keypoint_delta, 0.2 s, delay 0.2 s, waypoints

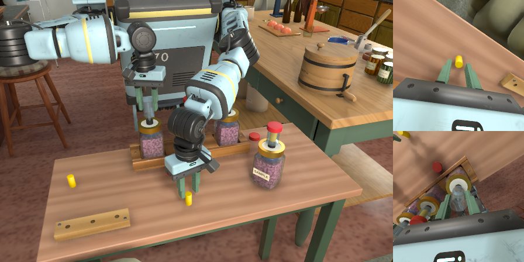R -146 429 809, 0 100 0, -99 0 11, 33. L -21 578 603, 0 100 0, -85 0 -53, 32. Base. Camera 627, 0 54 84, 100 0 0

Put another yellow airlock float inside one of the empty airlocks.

R500522500488500502512500498 L499506501520500512479500486 B500501500
